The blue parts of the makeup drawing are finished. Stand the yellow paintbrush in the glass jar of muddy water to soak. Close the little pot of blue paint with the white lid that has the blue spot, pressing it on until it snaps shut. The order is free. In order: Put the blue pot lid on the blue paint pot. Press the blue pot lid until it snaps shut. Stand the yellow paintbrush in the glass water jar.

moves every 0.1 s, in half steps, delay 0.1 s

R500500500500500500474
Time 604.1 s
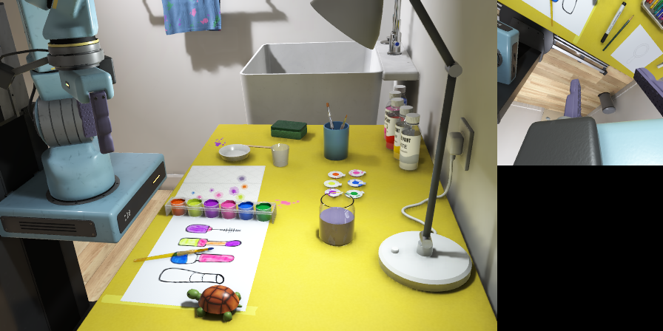C525 R444555402499600496553497415072e405478471

R508504507
R520510517501500497500
R539518531503502496500
R555524544503502496500
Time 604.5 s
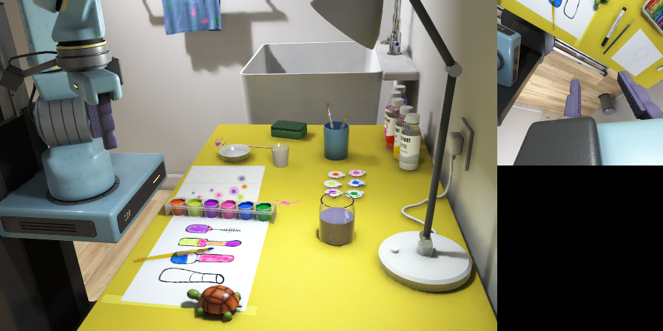C525 R446556405500600496552497415046e406478471

R571532558503502494500
R584536569504502491500
R592540576504502491500
R596542579505504493500
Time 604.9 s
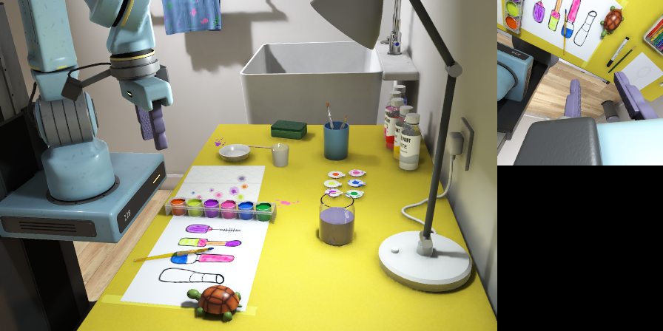C525 R463564418505600499551497414046e409478472

R593542578505504493500
R596544579504502491500
R596542579504502491500
R593540578506504490500
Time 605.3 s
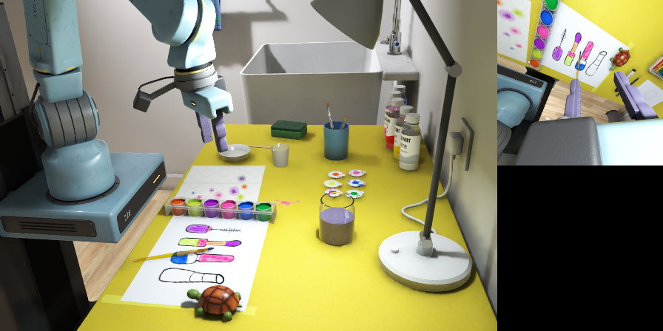C525 R483573436511599502549497413046e416479469

R596542579506504490500
R597542578504504491500
R595542577504502491500
R593542578504502491500
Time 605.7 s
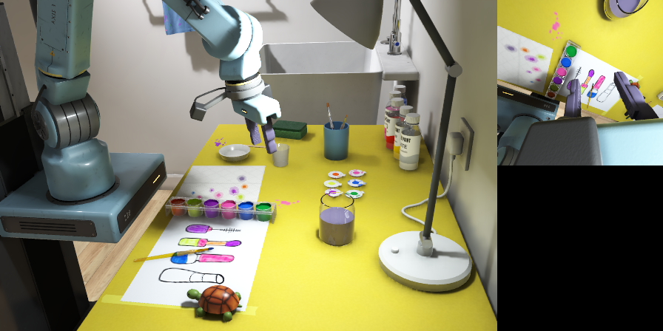C525 R504582453517598506546497411046e429484466

R595542577504504491500
R595542577506504490500
R595542577506502490500
R595542577505502493500
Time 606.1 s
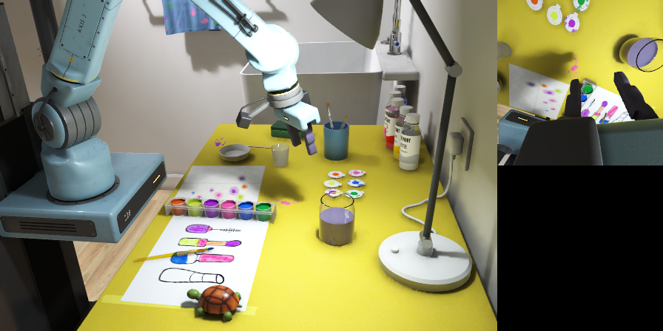C525 R525592471524597510544498410046e446491466

R593544573505502493500
R585548568504504491500
R576552559503504492500
R565558551503502494500
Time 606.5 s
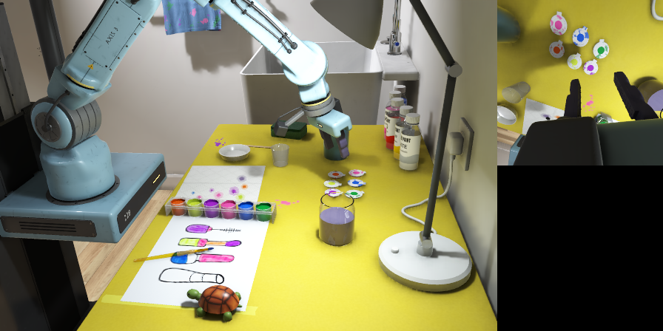C525 R544602487529595513542500409046e463502472

R548558536
R535554524503500496500
R523544517
R514532509501502497500
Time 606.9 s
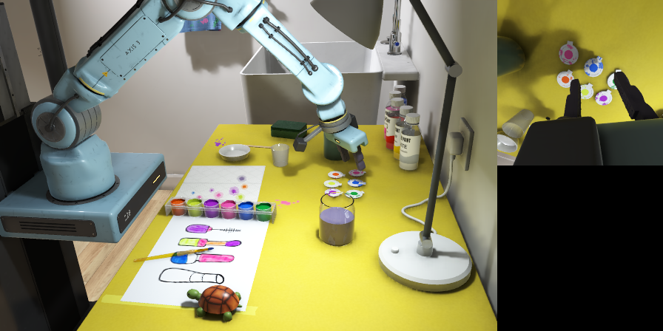C525 R553614496531594515542501409046e475513476

R509518504
R503508501
hold
hold
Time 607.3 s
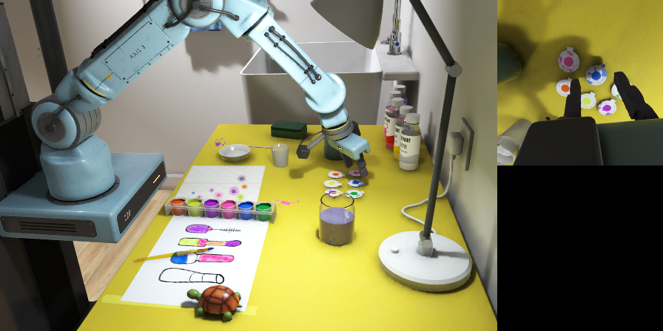C525 R555618497532593515541500409046e478516477

R502508499
R503520496
R503528496
R503530496
R502524499
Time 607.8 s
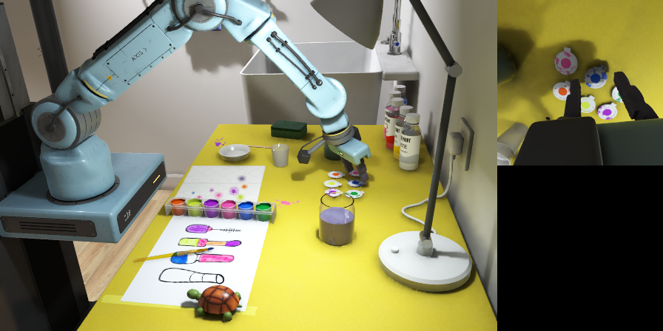C525 R555621496532593515541500409046e480519477

R500516500
R500508500
hold
hold
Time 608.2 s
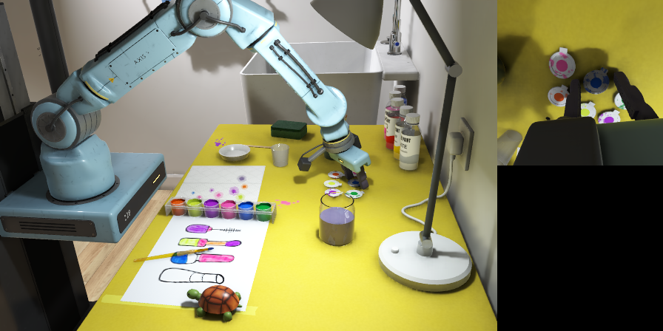C525 R556625496532593515541500409046e481521477

R500500500499500498487
R500500500
hold
R499500498500500500494
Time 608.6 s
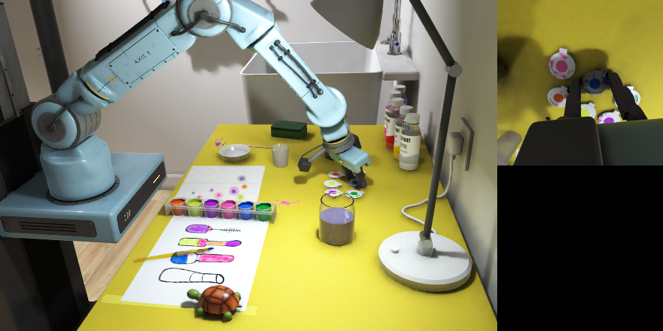C525 R556625496533593515541500409036e481521477

hold
R500500500
hold
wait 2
R496490497
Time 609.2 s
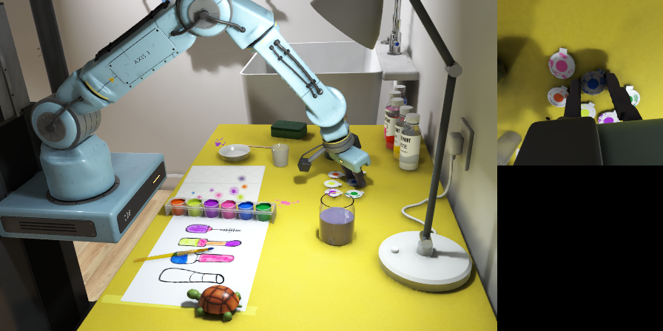C525 R556625496533593515541500409035e481521477

R488480495501502502500
R477464490499508503500
R464452483498512501500
R443444473498516501500
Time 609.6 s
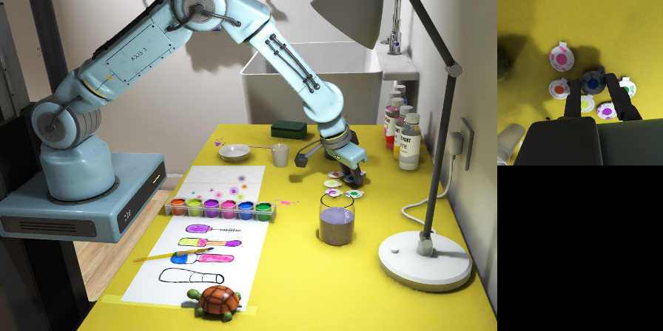C525 R553621495533594514539500408035e478517477

R426448462501522502500
R409458455502528504500
R399470449499532503500
R393486448499534503500
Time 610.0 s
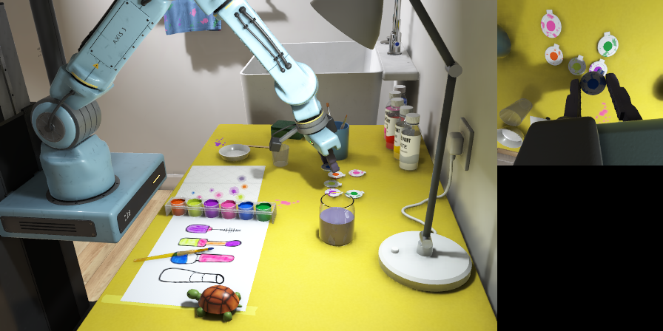C525 R537610487534594508523500403035e465502477

R388498446498534501500
R390506445500534500500
R394508449500532500500
R408514454500528500500
